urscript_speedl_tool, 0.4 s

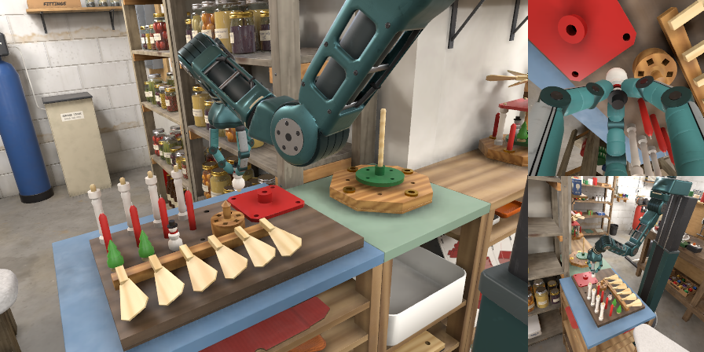R -75 273 760, 0 100 0, -57 0 -82, 10, tips 0 -12 152, 13 8 152, -11 6 152. Base. Camera 1213, -2 36 93, 100 6 0

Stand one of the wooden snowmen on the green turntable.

speedl(in_tool([0.107, -0.218, 0.002, 0.01, 0.05, 0.30]), a=5)
rq_move(255)
set_thumb([0.000, 0.003, -0.002])
set_index([-0.004, -0.003, -0.005])
set_middle([0.004, -0.003, -0.003])
set_base([0.000, 0.000, 0.000])
